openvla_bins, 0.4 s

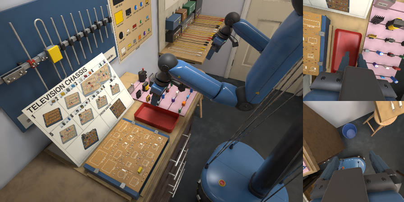R 372 -289 1133, -18 57 80, 64 -55 53, 94. L 19 -3 871, -19 63 76, 47 -62 63, 28. Base. Camera 707, -4 -72 -69

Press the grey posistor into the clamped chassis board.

128 128 128 128 128 128 255 138 122 177 128 128 128 76 128 128 128
